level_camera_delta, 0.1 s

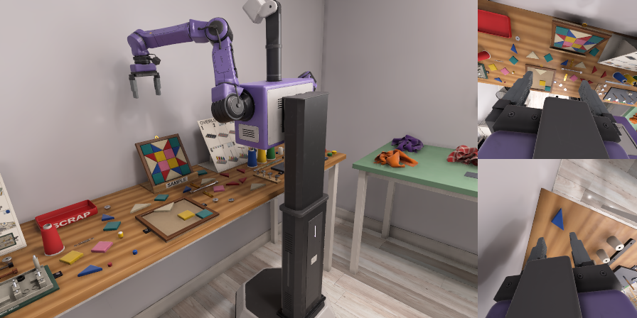R 218 470 1972, 0 100 -1, 97 -1 -24, 48. L -399 127 1265, 0 100 0, 71 0 70, 94. Base. Camera 577, -2 33 94, 100 5 0

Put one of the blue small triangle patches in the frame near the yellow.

R505532510501499500500 L500500500
